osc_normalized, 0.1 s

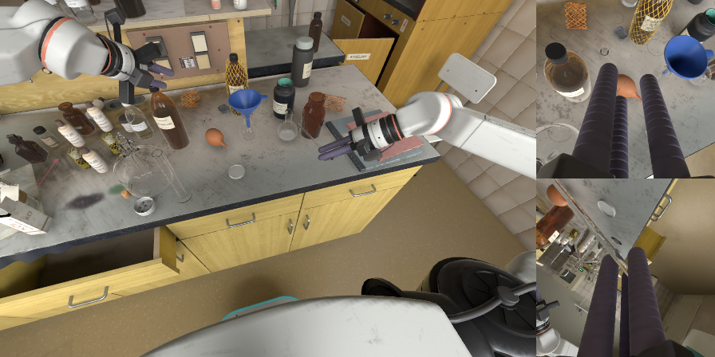R 469 -270 176, 31 68 -66, -22 -62 -75, 13. L 716 104 321, 67 -38 -64, -17 -91 37, 28. Camera 125 -20 628, 55 -15 -82, -26 -97 0

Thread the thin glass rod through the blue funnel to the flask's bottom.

[0.015, 0.010, 0.145, 0.044, 0.085, -0.057, 0.85, 0.000, 0.000, 0.000, 0.000, 0.000, 0.000, 0.52]
